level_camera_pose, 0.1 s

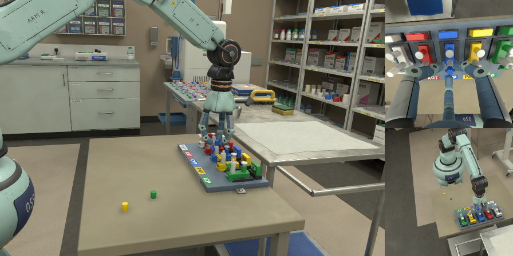R 84 293 892, -1 100 1, -31 1 -95, 24, tips 0 -20 146, 17 10 147, -18 10 147. Base. Camera 374, 1 28 96, 100 -4 0
R521573473499600501469501405024t500500500i500500500m500500500 B500500500

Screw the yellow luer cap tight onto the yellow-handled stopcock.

R520568471499600501474501403026t500499501i500501500m499500500
